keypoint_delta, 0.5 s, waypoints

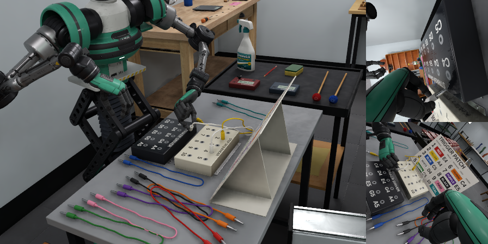R -237 508 1079, 0 100 1, 100 0 6, 18, tips 15 30 124, 21 63 125, 4 63 125, -12 64 122, -27 66 109. L -19 672 1268, 28 57 -77, 94 1 35, 2, tips 15 -34 125, 16 -57 126, 6 -45 62, -10 -43 56, -22 -42 51. Base. Camera 1550, -3 46 89, 100 7 0

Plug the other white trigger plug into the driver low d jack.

R500500500i500500500m500500501r500500500l500500500 L484494509495500498504500501t503484494i502515494r500500500l500500500 B500500500
